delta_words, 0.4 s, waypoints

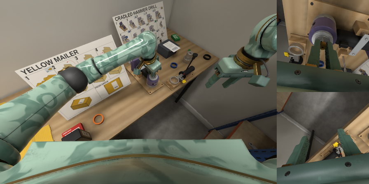R 322 335 235, -1 100 0, -100 -1 -1, 61. L 75 426 375, 23 96 16, -60 1 80, 12. Base. Camera 554, 0 86 51, 100 0 0

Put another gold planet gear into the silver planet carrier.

R right 0 L right 1 down 10 away 1 tipaway 0 close 12 B500500500
